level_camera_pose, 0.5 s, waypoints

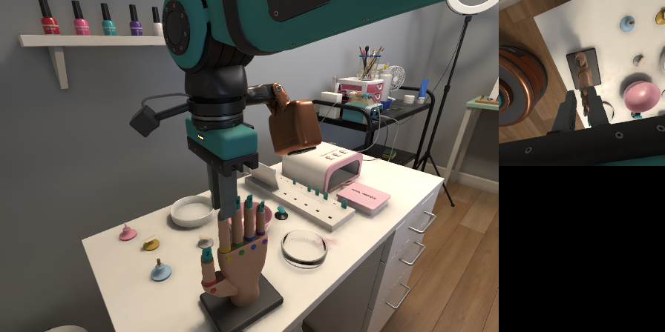R -40 207 315, 0 100 0, -55 0 83, 18. Camera 435, 0 42 91, 100 1 0
R490552329500600500445500583018

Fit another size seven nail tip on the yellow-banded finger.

R495538324494600505445493583057
